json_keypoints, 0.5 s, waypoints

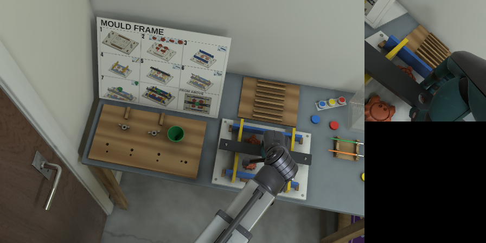R 660 -259 55, 1 0 -100, 100 3 1, 29, tips 16 23 123, 21 67 123, 3 67 125, -9 32 79, -18 32 70. Base. Camera 165 -93 1318, 40 8 -92, 18 -98 -1
{"arm": {"points": [659.2, -259.4, 174.8, 636.0, -260.0, 54.6, 684.9, -258.5, 55.1], "thumb": [16.1, 23.0, 122.6], "index": [20.7, 67.3, 123.4], "middle": [3.2, 66.7, 124.5], "ring": [-8.9, 31.7, 78.5], "little": [-17.9, 32.1, 69.8]}, "base": [0.0, 0.0, 0.000]}

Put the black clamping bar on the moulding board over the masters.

{"arm": {"points": [657.7, -259.4, 171.2, 642.0, -259.7, 51.0, 675.9, -258.7, 51.3], "thumb": [16.5, 40.8, 117.9], "index": [21.2, 61.4, 122.7], "middle": [4.4, 58.3, 121.7], "ring": [-9.0, 30.7, 78.1], "little": [-17.6, 32.6, 70.4]}, "base": [-0.1, 0.0, 0.000]}
